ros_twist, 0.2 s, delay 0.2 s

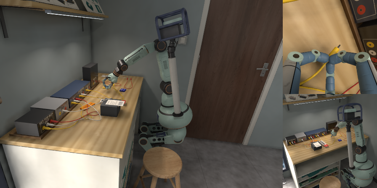R 528 103 37, 56 2 -83, 44 -86 28, 2, tips 0 -10 132, 6 3 130, -8 6 132. Base. Camera 155 1435 569, 4 -92 -39, -99 -7 7

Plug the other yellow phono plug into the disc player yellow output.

twist: {linear: {x: 0.000, y: 0.000, z: 0.000}, angular: {x: 0.00, y: 0.00, z: 0.00}}
gripper: {position: 0.000}
thumb: {thumb_x: 0.000, thumb_y: 0.006, thumb_z: -0.005}
index: {index_x: -0.006, index_y: -0.003, index_z: -0.003}
middle: {middle_x: 0.005, middle_y: -0.005, middle_z: -0.005}
cmd_vel: {linear: {x: 0.000, y: 0.000}, angular: {z: 0.00}}
